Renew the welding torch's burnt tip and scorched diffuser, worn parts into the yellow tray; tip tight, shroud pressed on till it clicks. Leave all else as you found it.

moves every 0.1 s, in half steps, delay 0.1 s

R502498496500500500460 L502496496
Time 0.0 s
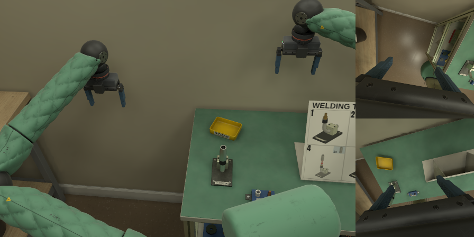C543 R589673486500600500599500487110e678638396 L421695481500600500599500487110e360676376

R491500489500500500460
R476506478500500500460
R454512463500500500460
R435516449500500500476e476490514
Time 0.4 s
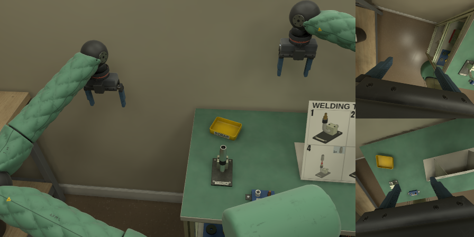C543 R586675483500600500599500487067e677638397 L421695481500600500599500487110e360676376

R421520439e470486513
R418522437e467486515
R418524437e462488518
R420522438e460486519
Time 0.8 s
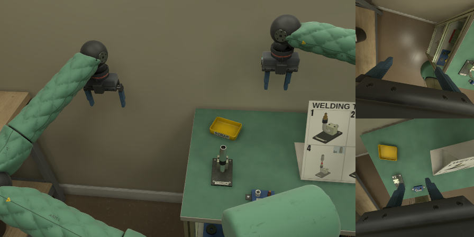C543 R566680469501600500599499487054e671634398 L421695481500600500599500487110e360676376

R420522438e457486522
R419524439e453486524
R420526438e451488523
R416528435e444486525
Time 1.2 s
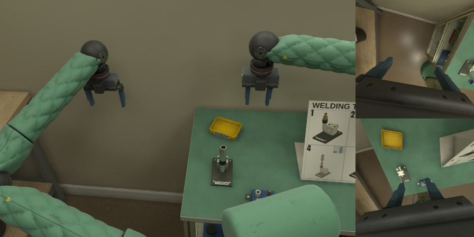C543 R549686457501600500599499487054e662629400 L421695481500600500599500487110e360676376

R419528439e443488526
R421530439e440488525
R425538442e440492525
R431542447e441496527
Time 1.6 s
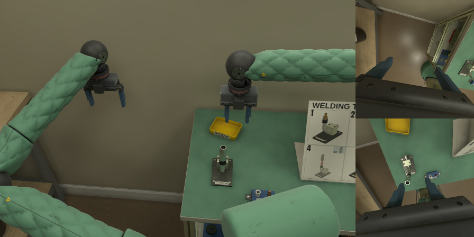C543 R533692446501600500599499487054e654626403 L421695481500600500599500487110e360676376

R448544458e451502528
R471538474e468506524
R489524488
L503496498
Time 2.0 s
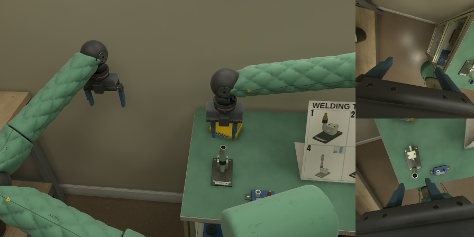C543 R524701439501600500599499487054e645625406 L421695481500600500599500487110e360676376

hold
hold
hold
hold
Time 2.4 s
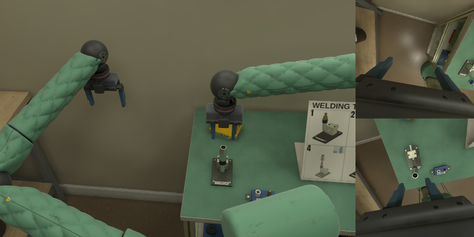C543 R523702438500600500599500487054e644625406 L421695481500600500599500487110e360676376

hold
R504496495
hold
hold
hold
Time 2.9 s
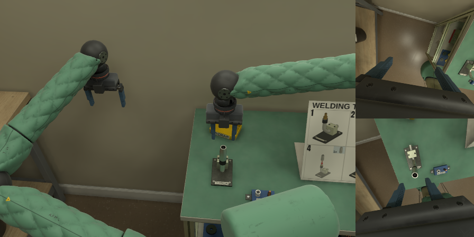C543 R524701438500600500599500487054e644625406 L421695481500600500599500487110e360676376

R504520502
R506546506
R507576503e490528533
R504588499e484528534
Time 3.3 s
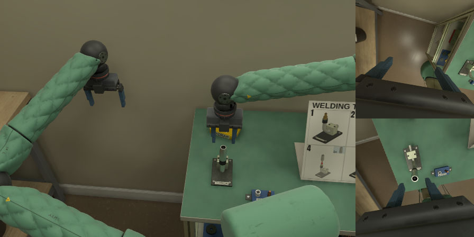C543 R524711439500600499599500487054e644628410 L421695481500600500599500487110e360676376

R502576496e483528533
R501552494e486522526
R501524497
hold
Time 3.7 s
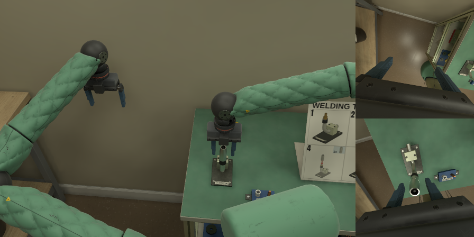C543 R524723439500600499599499487054e643631413 L421695481500600500599500487110e360676376

hold
R503496498501500502460
R503496498501500502460
R502496499500500500460
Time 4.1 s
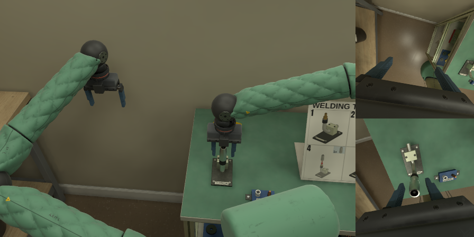C543 R524723439500600500599500487054e643632413 L421695481500600500599500487110e360676376

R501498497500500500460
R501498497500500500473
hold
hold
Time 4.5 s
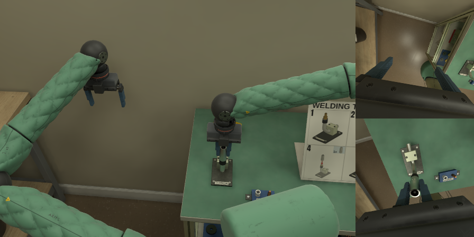C543 R524723439500600500599500487024e643632413 L421695481500600500599500487110e360676376

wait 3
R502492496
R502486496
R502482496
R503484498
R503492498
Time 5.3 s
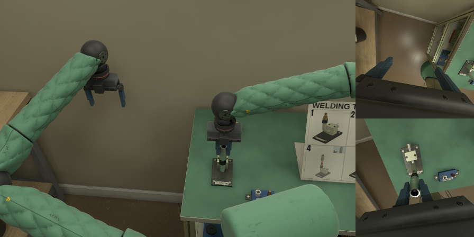C543 R524721439500600500599500487025e644631413 L421695481500600500599500487110e360676376

hold
R501496497
R501494497
hold
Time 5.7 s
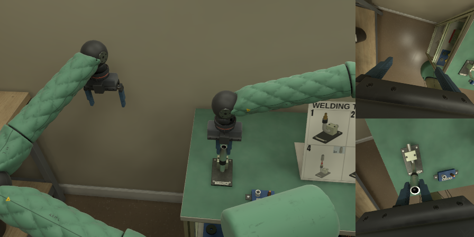C543 R524721439500600500599500487024e644631413 L421695481500600500599500487110e360676376

R503492498
R502480499
R501464497e493494497
R501450497e494488492
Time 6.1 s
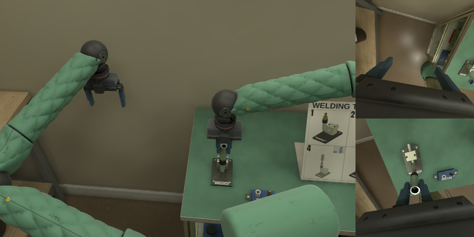C543 R524718439500600500599500487024e644630412 L421695481500600500599500487110e360676376

R502442499e496488491
R503446498
R502456496
R503476498
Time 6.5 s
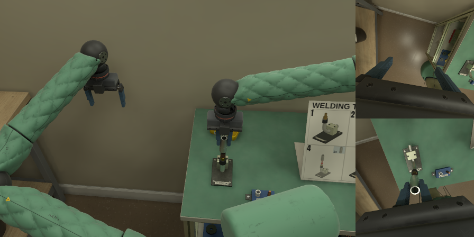C543 R524708439500600500599500487024e645627408 L421695481500600500599500487110e360676376

R502490499
hold
hold
R512478499 L521498488500508500460e503504512
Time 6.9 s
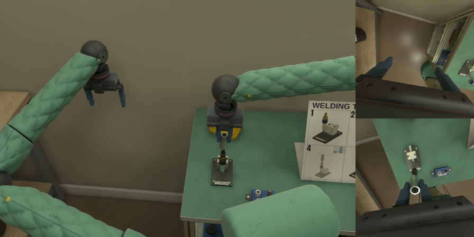C543 R524706439500600500599500487024e645627408 L421695481500600500599500487110e360676376

R526458502 L546500479500518500460e503512519
R555444507 L574500470500526500460e505518530
R581444514e559506473 L594500461500534500460
R599446519e571512470 L604502458500538500464
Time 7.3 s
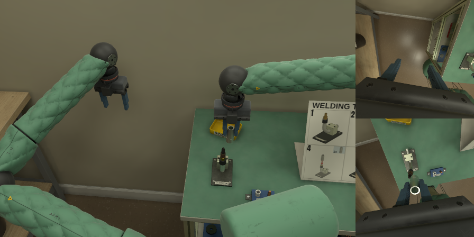C543 R534696441500600500599500487024e655627402 L435696475500600500595500469049e361678381

R601452519e569516471 L604502455500540500500
R601454519e567520470 L601504457500538500500
R601456522e566522469 L601504457500538500500
R603458521e564524470 L603504456499538498500
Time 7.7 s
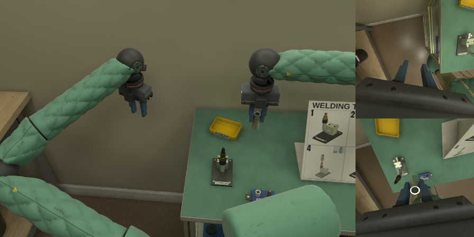C543 R556687446499600500599501487024e671630393 L456698467499600500583501444034e365672385

R604458520e561526469 L605506456499540498500
R604460520e558526469 L605504456499540498500
R604462520e552526470 L603504456499538498500
R601462519e549524472 L601504457502538499500
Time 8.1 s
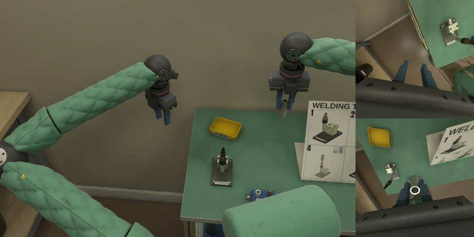C543 R578679451499600500599500487024e686635384 L478699458499600500563500422034e373663392

R593464517e541524475 L601508457500538500500
R574470513e529518483 L603508456499538498500
R549478508 L604510458499538498500
R524488503 L602512459499538498500
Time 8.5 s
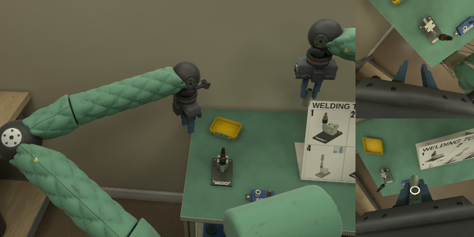C543 R593674454499600500599500486024e692639379 L497701450499600500542500409034e380656399

L598516459499538498500
L597522458499540498500e571472561
L590528462502538499500e568476556
L563530472502530499500e551490545
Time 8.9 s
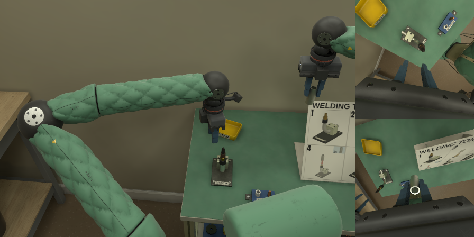C543 R595673455500600500599500487024e694639379 L520707441499600500511500401034e398647413

L535528484499522498500
L512516492499512498500
hold
R498496497 L499498498
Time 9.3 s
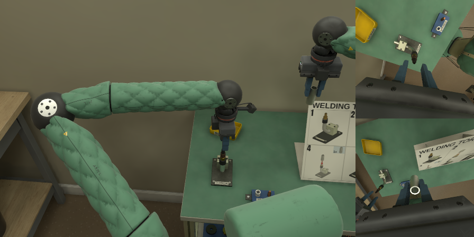C543 R595673455500600500599500487024e694639378 L525711439500600500501500400034e401648417

hold
hold
hold
L501496497
hold
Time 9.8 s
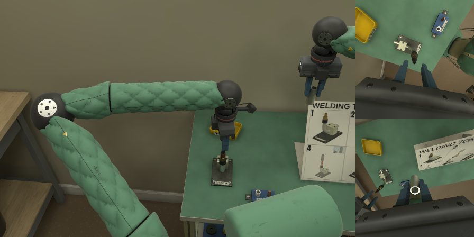C543 R595673454500600500599500487024e694639378 L525711439500600500501500400034e401648417

hold
L499496498
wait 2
L498518497
L496540498
L496546498e501518516
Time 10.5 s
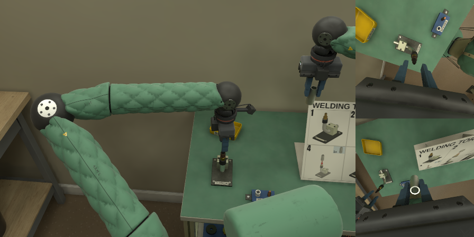C543 R595673454500600500599500487024e694639378 L524715439500600500501500400034e401650418

L499538498
L501518497
L501504497
hold
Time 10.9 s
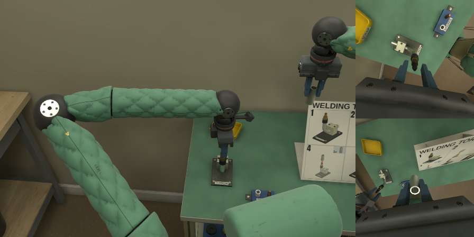C543 R595673455500600500599500487024e694639378 L524720439500600500501500400034e401651419

L499498498500500500466
hold
hold
hold
